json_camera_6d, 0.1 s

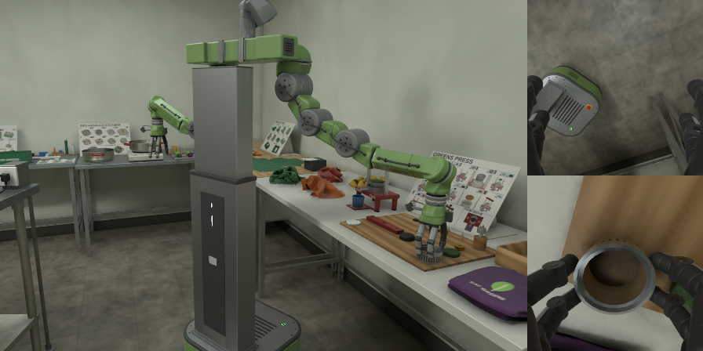R 524 233 1212, -1 98 22, 69 -15 71, 64, tips 18 -40 147, 18 39 147, -18 40 147, -18 -40 147. L -551 -117 2030, -1 98 22, 8 -21 97, 126, tips 18 74 147, 18 -74 147, -18 -74 147, -18 74 147. Base. Camera 530, 1 -98 -22
{"right": {"position": [0.524, 0.233, 1.212], "rotation": [-0.724, -0.157, 0.671, 0.689, -0.153, 0.708], "gripper": 0.064, "thumb": [0.018, -0.040, 0.147], "index": [0.018, 0.039, 0.147], "middle": [-0.018, 0.040, 0.147], "ring": [-0.018, -0.040, 0.147]}, "left": {"position": [-0.551, -0.117, 2.030], "rotation": [-0.997, -0.029, 0.076, 0.081, -0.214, 0.973], "gripper": 0.126, "thumb": [0.018, 0.074, 0.147], "index": [0.018, -0.074, 0.147], "middle": [-0.018, -0.074, 0.147], "ring": [-0.018, 0.074, 0.147]}, "base": [0.000, 0.000, 0.000]}

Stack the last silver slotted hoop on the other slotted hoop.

{"right": {"position": [0.524, 0.232, 1.212], "rotation": [-0.724, -0.157, 0.672, 0.690, -0.154, 0.708], "gripper": 0.046, "thumb": [0.018, -0.026, 0.144], "index": [0.018, 0.019, 0.143], "middle": [-0.018, 0.018, 0.143], "ring": [-0.018, -0.018, 0.143]}, "left": {"position": [-0.551, -0.117, 2.030], "rotation": [-0.997, -0.029, 0.076, 0.081, -0.215, 0.973], "gripper": 0.126, "thumb": [0.018, 0.074, 0.147], "index": [0.018, -0.074, 0.147], "middle": [-0.018, -0.074, 0.147], "ring": [-0.018, 0.074, 0.147]}, "base": [0.000, 0.000, 0.000]}
